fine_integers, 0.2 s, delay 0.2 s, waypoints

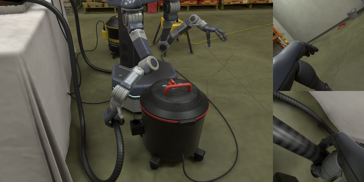R 267 -574 223, 4 47 -88, -68 -63 -36, 25, tips 14 23 123, 23 60 125, 8 66 127, -10 44 56, -22 41 51. L 437 233 499, 54 -13 -83, -82 14 -56, 96, tips 15 12 123, 21 -106 124, 4 -106 125, -13 -107 122, -28 -104 102. Camera 964 -1218 1015, -55 65 -52, 77 64 -1
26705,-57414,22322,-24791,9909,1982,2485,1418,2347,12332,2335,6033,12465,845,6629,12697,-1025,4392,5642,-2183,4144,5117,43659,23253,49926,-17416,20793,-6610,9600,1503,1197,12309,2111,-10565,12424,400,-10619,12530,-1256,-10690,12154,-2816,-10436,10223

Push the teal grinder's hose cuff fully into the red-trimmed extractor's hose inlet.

25178,-58696,17322,-24677,6571,2916,899,2003,5851,11128,2131,4724,11962,478,3932,10895,-1037,4324,5569,-2143,4146,5125,43674,23244,49892,-17418,20801,-6607,9600,1502,1195,12310,2111,-10562,12425,400,-10616,12531,-1257,-10690,12154,-2816,-10435,10223
